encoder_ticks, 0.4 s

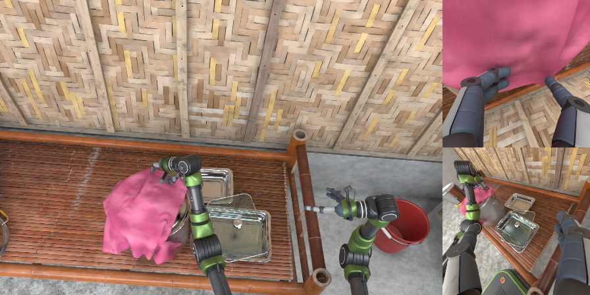R joints 5 72 107 96 -103 122, 566 -52 509, 51 68 -52, 66 -70 -27, 126, tips 0 -75 146, 12 74 147, -12 74 147. L joints 21 76 60 -35 -89 -147, 741 562 310, 15 22 -96, 37 89 26, 59, tips 0 58 146, 12 -17 146, -12 -19 146. Torso joints 87. Camera -176 384 1783, 60 -3 -80, 4 -100 7
2101,2862,3264,3141,874,3431,126,0,-75,146,12,74,147,-12,74,147,2285,2910,2726,1652,1033,375,59,0,58,146,12,-17,146,-12,-19,146,87

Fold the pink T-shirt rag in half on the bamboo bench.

2101,2862,3264,3141,874,3431,126,0,-75,146,12,74,147,-12,74,147,2271,2884,2800,1665,948,359,60,0,58,146,12,-18,146,-12,-20,147,87
